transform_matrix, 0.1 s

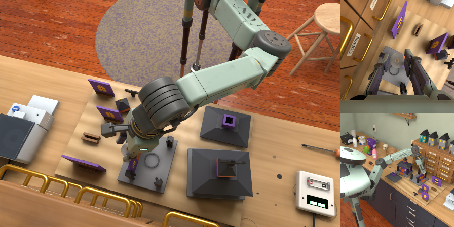R 848 65 153, 28 -32 -91, -76 -65 0, 35. Base. Camera 920 242 713, -35 -21 -91, -51 86 -1
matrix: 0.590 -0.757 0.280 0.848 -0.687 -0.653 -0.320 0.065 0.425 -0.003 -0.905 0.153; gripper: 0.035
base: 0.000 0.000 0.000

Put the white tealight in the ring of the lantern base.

matrix: 0.475 -0.850 0.226 0.833 -0.770 -0.526 -0.360 0.097 0.425 -0.003 -0.905 0.149; gripper: 0.000
